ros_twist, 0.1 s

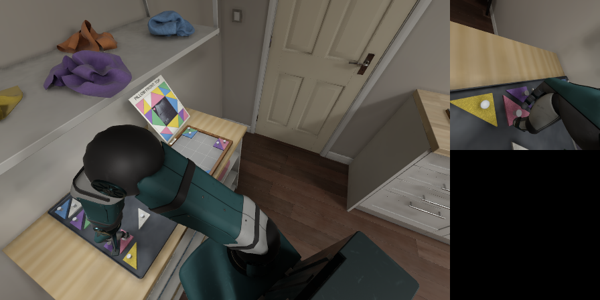R 378 345 42, 1 -28 -96, 45 86 -24, 12, tips 15 28 125, 15 66 125, 7 44 74. Base. Camera 4 130 769, 54 -37 -76, -56 -83 0

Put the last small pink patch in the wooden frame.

twist: {linear: {x: -0.001, y: 0.008, z: -0.033}, angular: {x: 0.01, y: 0.01, z: 0.05}}
gripper: {position: 0.005}
thumb: {thumb_x: -0.001, thumb_y: 0.030, thumb_z: -0.005}
index: {index_x: 0.001, index_y: -0.019, index_z: 0.000}
middle: {middle_x: 0.000, middle_y: 0.000, middle_z: 0.000}
cmd_vel: {linear: {x: 0.000, y: 0.000}, angular: {z: 0.00}}
